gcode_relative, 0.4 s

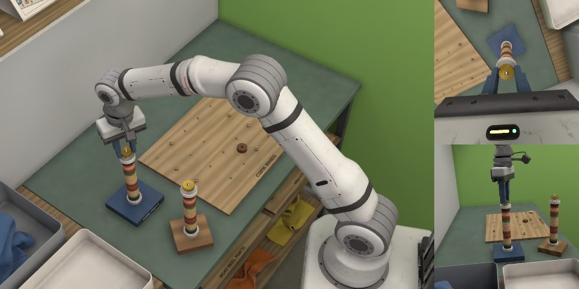R 659 -158 1038, 0 -1 -100, 76 65 0, 28. Base. Camera 242 740 2175, 13 -64 -76, -98 -20 0

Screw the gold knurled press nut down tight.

G91 G1 X-0.3 Y-0.3 Z-0.1 A0.6 B-0.1 C-47.5 S0.3
